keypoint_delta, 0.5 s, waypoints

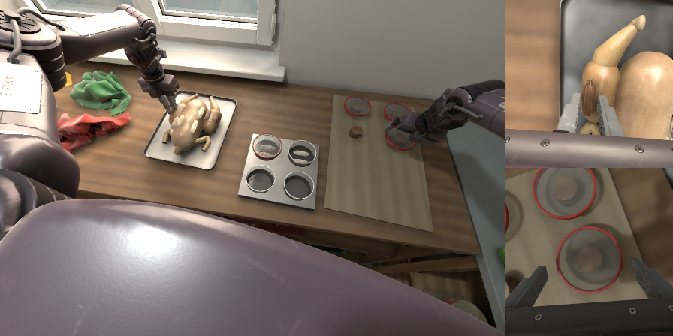R 515 591 434, 19 91 36, 88 0 -47, 110. L -298 589 566, 6 100 -1, 97 -6 -23, 22. Base. Camera 660, 0 89 46, 100 0 0

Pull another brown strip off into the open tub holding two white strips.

R500500500496500502504500498 L502509500484501503510500497 B500500500
